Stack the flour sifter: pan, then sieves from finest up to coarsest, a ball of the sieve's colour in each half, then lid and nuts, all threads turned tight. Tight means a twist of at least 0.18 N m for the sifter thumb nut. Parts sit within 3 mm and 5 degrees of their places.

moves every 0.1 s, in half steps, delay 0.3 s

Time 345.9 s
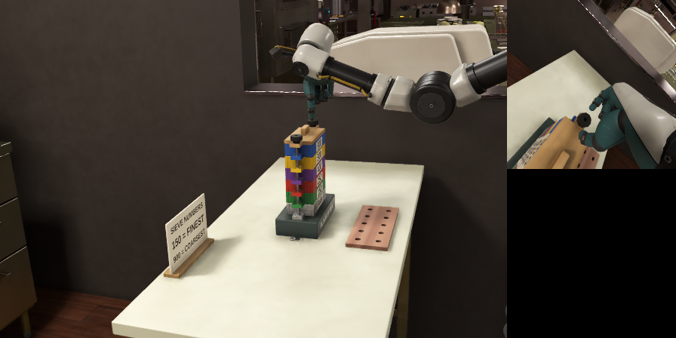C517 R537579627498600500513500599026t515518624i515575626m507544574r490540566l479539559e599562565

R530464487500464498500
R530468487500466498500
R532470487500468498500
R528474488500474500500
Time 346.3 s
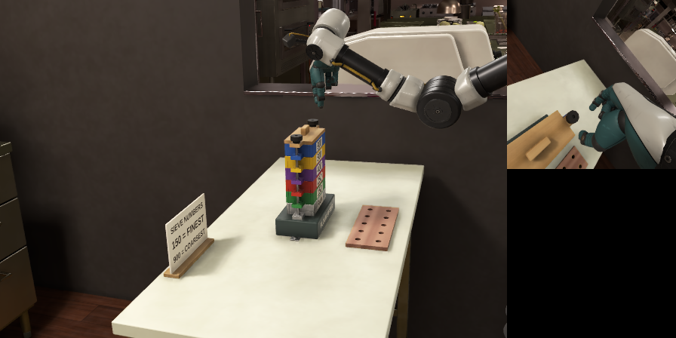C517 R542572625500600500488500599026t515518624i515575626m507544574r490540566l479539559e605566569

R524478489500482500500
R513486493500490500500
hold
R502496498
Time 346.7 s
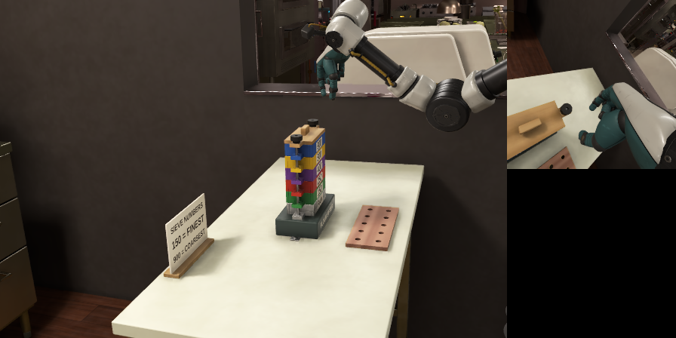C517 R547567623500600500470500595026t515518624i515575626m507544574r490540566l479539559e611569574

hold
hold
hold
hold
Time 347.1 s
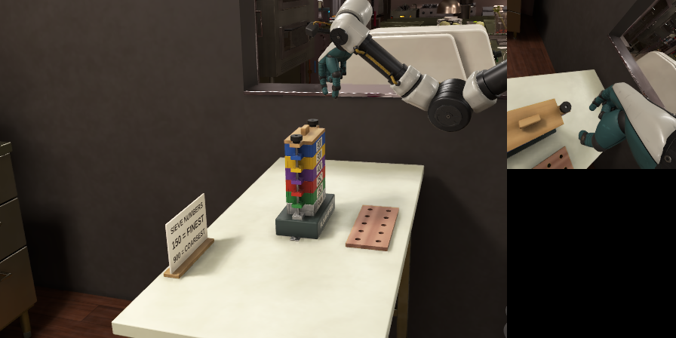C517 R547567623500600500469500595026t515518624i515575626m507544574r490540566l479539559e612569575

hold
hold
hold
hold
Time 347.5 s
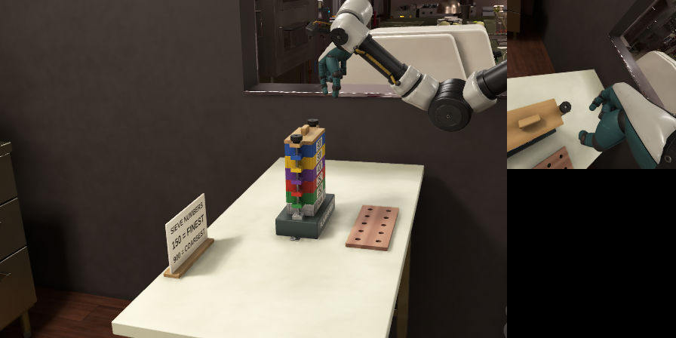C517 R547567623500600500469500595026t515518624i515575626m507544574r490540566l479539559e612569575

hold
hold
hold
hold
